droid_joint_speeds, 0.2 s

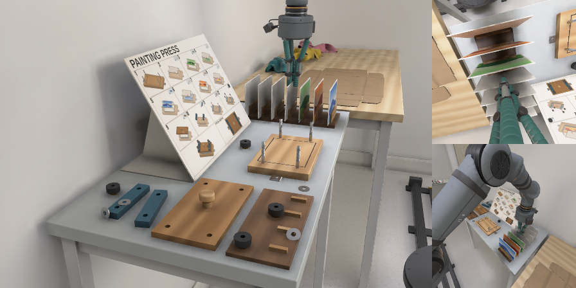R joints -34 36 43 82 -18 63 132, 626 73 114, 1 -1 -100, -49 87 -1, 7. Torso joints 731. Base. Camera 372 1311 416, 35 -86 -37, -93 -37 -2

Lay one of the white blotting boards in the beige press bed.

[-0.20, 0.27, -0.24, 0.51, 0.10, -0.32, 0.03, 1.00, 0.000, 0.000, 0.000, 0.00]
